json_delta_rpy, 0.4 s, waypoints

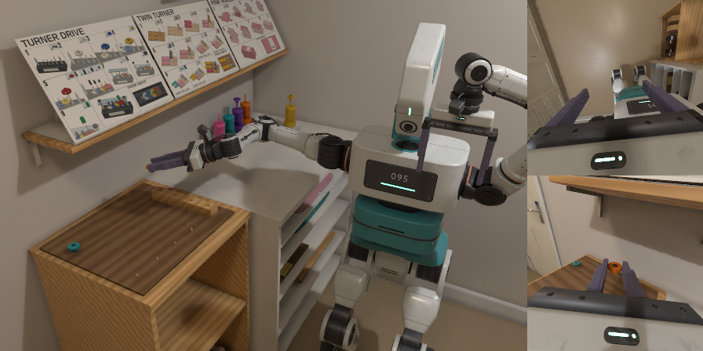R 369 -729 210, 43 -87 -25, -90 -44 0, 33. L 275 133 351, 0 0 -100, 0 -100 0, 128. Base. Camera 1354 173 876, -78 -40 -48, -46 89 0

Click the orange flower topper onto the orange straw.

{"right": {"position": {"x": -1.2, "y": -1.1, "z": -0.4}, "grip": 0.17}, "left": {"position": {"x": -0.1, "y": 0.0, "z": 0.1}}, "base": {"forward": -24.2, "left": 1.3, "turn_left": -4.9}}
